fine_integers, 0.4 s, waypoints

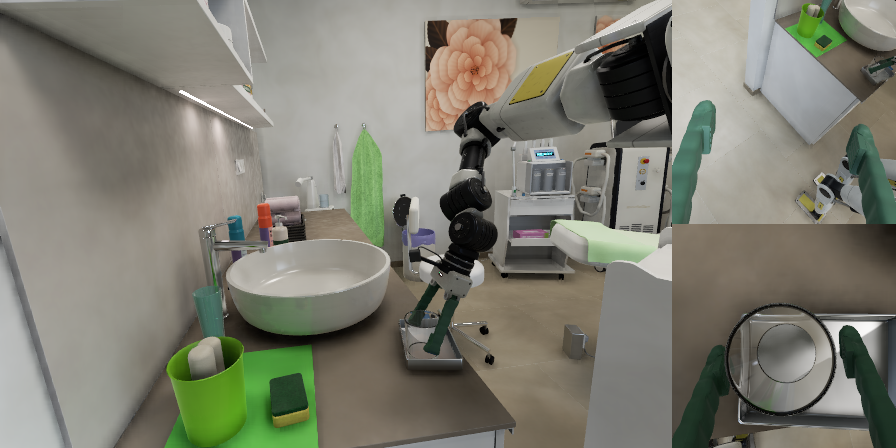R 384 -440 806, 44 -1 -90, -3 -100 0, 102. L 323 458 1273, 51 -64 -58, -74 -67 9, 124. Camera 627 198 1220, -9 -97 -22, -99 11 -7
38430,-43980,80589,30550,-451,7065,10183,32294,45814,127311,22683,-9460,11054,12400

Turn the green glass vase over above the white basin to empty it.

36294,-43951,88180,31061,-468,4425,10184,32300,45812,127315,22684,-9459,11054,12400
